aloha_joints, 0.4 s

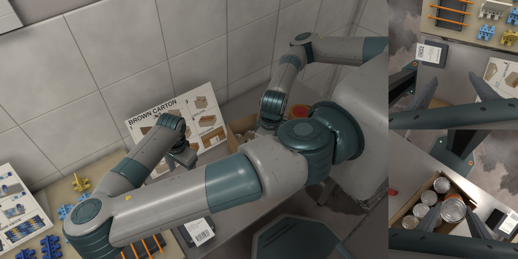R joints 69 2 -99 124 67 -88 99, 301 102 201, -6 9 -99, -39 91 11, 64. L joints 77 80 -95 135 75 -78 -13, 384 402 243, 0 0 -100, 94 35 0, 88. Torso joints 871. Base. Camera -115 560 1077, 59 -27 -76, -52 -85 -10
[1.338, 1.400, -1.667, 2.357, 1.302, -1.370, -0.231, 0.69, 1.200, 0.036, -1.720, 2.163, 1.177, -1.539, 1.734, 0.50, 0.871, 0.000, 0.000, 0.000]

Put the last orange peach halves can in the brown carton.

[1.337, 1.401, -1.667, 2.356, 1.302, -1.369, -0.233, 0.69, 1.093, 0.094, -1.790, 2.089, 1.048, -1.422, 1.635, 0.42, 0.871, 0.000, 0.000, 0.000]
